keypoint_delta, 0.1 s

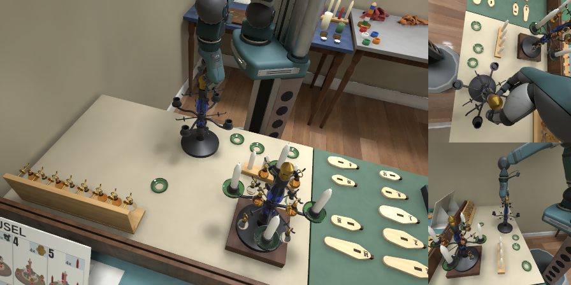R 6 487 712, -36 80 48, 48 60 -64, 21, tips 15 21 124, 15 72 125, 6 43 72. Base. Camera 785, 6 73 68, 100 -8 0

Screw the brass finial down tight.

R524500531443500430464500456t500500500i500499500m500500502 B500500500
